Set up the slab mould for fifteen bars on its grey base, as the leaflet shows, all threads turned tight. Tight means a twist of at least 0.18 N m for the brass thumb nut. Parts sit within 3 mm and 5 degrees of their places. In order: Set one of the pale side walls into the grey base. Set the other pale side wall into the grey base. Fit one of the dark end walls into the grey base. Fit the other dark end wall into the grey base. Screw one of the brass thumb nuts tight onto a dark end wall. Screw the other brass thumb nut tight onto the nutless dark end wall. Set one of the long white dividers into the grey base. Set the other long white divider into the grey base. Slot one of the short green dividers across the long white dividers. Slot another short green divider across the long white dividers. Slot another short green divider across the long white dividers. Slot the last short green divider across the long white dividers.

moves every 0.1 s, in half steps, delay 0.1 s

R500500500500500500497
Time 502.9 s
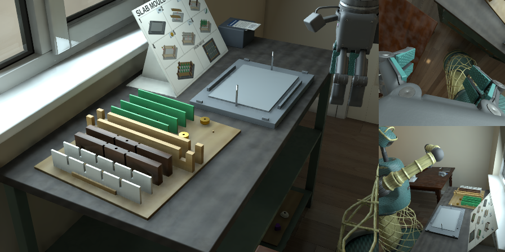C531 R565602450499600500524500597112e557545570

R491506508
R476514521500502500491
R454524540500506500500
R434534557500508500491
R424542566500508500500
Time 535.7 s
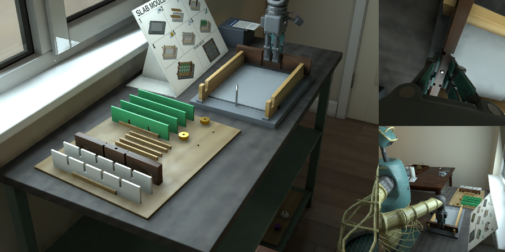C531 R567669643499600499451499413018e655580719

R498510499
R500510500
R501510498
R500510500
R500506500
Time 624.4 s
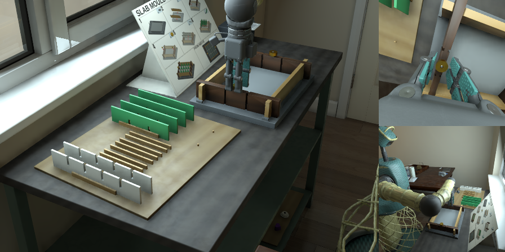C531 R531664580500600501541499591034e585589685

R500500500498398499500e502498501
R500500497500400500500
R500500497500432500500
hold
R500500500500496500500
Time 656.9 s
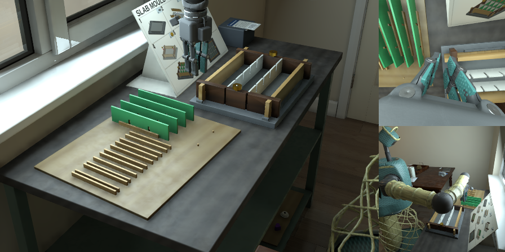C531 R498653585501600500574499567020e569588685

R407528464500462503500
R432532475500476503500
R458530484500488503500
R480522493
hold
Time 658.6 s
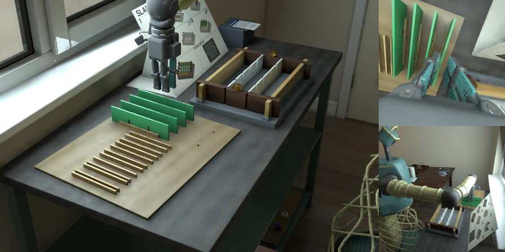C531 R478662578500600500555500584020e555592669

R500560500
R501550498
R498532499
R500516500
hold
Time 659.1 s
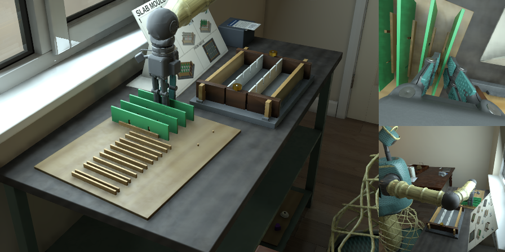C531 R478676578500600500554500584020e555598668

hold
R500498500500500500480
hold
hold
hold
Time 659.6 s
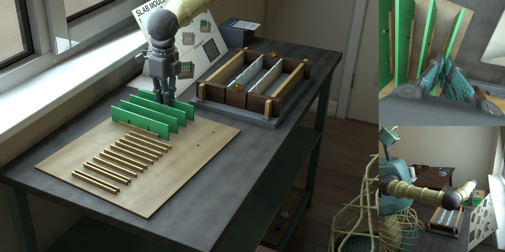C531 R478676578500600500554500584006e555598668

hold
hold
R501478498e502498501
R501450498
R500420500
R507402501
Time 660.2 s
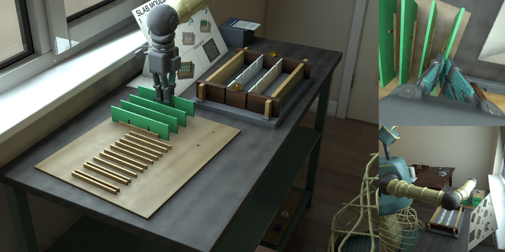C531 R478671578500600500554500584004e555596669

R537404509500498500500e522460527
R573424516
R601458527500498500500
R617484530500496497500
R622502530500496497500e565506565
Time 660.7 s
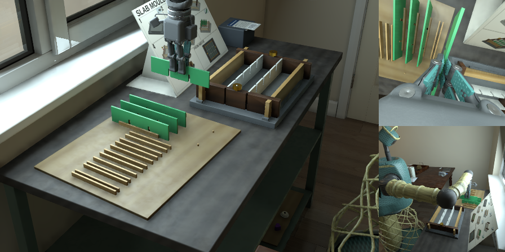C531 R492650581498600500554501584004e564586679

R622502530500496497500e566510561
R624502531500496497500
R621502532500496497500
R611508528
R594516523501498496500e553514536
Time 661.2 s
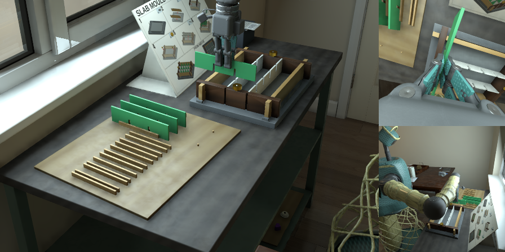C531 R525650590498600500550501587004e583586696

R558526513
R523532504
R506522500
hold
hold
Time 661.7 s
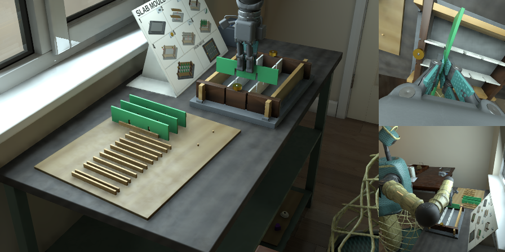C531 R538656593500600500549500587004e591589701

R500500500
hold
R500504500497500497500
R499506502494500492500
R497508500
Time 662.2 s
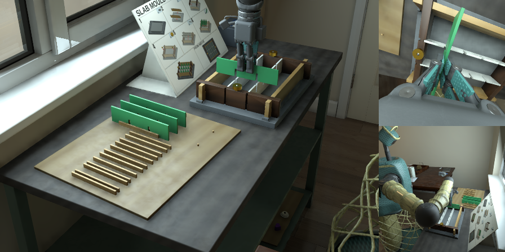C531 R538657593501600499549500587004e591590702

R498510499
R500508497
R500504500
R499504502502500501500
R500506500503500505500
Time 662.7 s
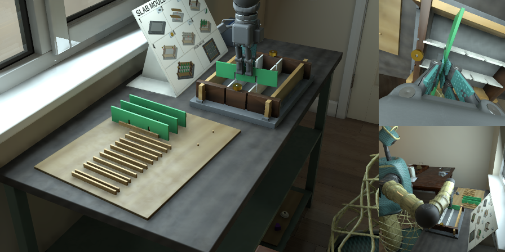C531 R538659593504600497549500587004e591591702

R503508497505500507500
R504508495505500507500
R503510497
R500510500
R500510500
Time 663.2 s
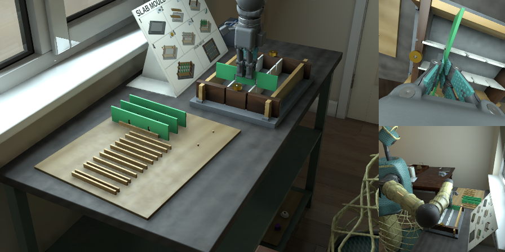C531 R538661593499600501549500587004e590591701

R501510498
R501510498
R500510500
R500512500
R500512500
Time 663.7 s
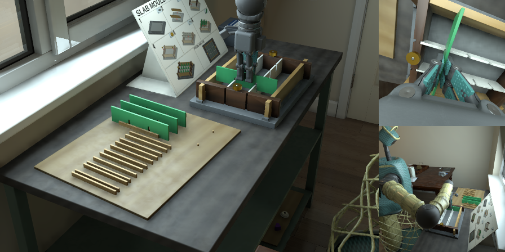C531 R538664593499600500549500587004e590592701

R501510498
R501510498
R500510500
R498510499
R498510499
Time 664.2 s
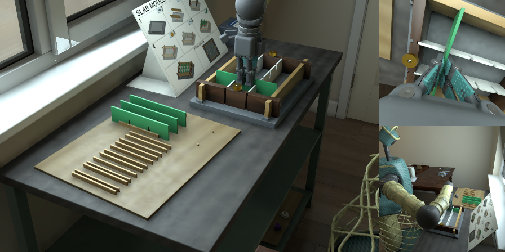C531 R538668593499600500549500587004e590593701

R500510500
R501510498
R501510498e502514501
R500510500e502510501
R500510500e500504500
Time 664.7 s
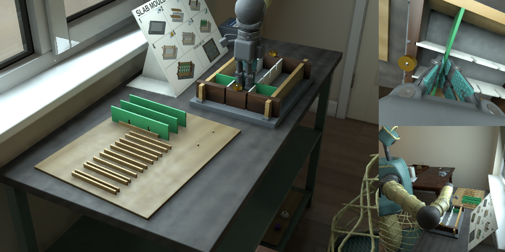C531 R538671593499600500549500587004e590595701

R498506499e498502499
R501500498
hold
hold
hold
